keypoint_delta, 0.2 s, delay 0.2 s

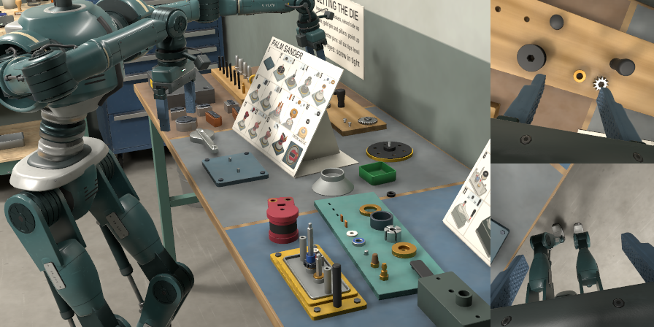R -182 568 1634, 0 100 0, -40 0 -92, 110. L 186 693 2408, 19 98 8, 38 1 -93, 62. Base. Camera 832, -2 39 92, 100 6 0

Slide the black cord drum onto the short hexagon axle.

R500500499500501500500501500 L500500499501500500501499500 B467540500
